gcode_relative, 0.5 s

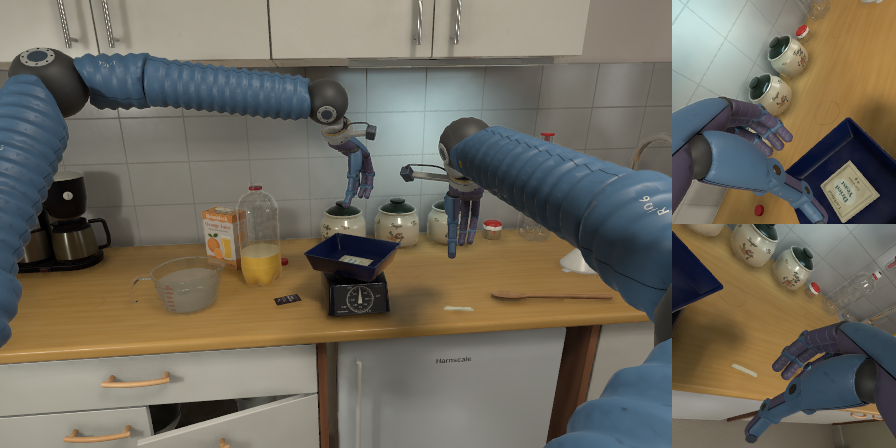R 841 225 1113, 0 0 -100, 84 55 0, 60, tips 15 4 143, 23 79 142, 6 79 142, -11 79 137. L 760 450 1178, -1 0 -100, -89 -45 0, 78, tips 15 5 142, 23 -88 142, 6 -88 142, -10 -89 137. Camera 214 -285 1412, 53 79 -31, 83 -56 -2

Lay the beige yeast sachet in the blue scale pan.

M2
